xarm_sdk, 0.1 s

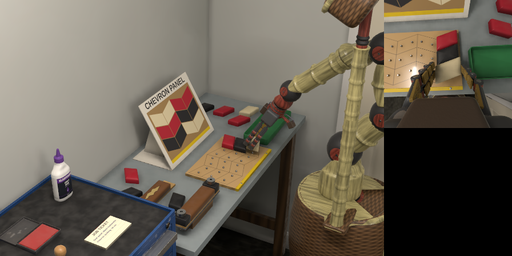R 404 -24 67, 48 3 -88, 6 -100 0, 73. Camera -486 1854 1268, 47 -74 -49, -85 -53 0
arm.set_servo_cartesian([403.9, -24.3, 66.6, -179.9, -29.0, 3.3])
arm.set_gripper_position(470)

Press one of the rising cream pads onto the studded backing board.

arm.set_servo_cartesian([403.9, -24.1, 63.4, -179.8, -28.6, 3.2])
arm.set_gripper_position(401)
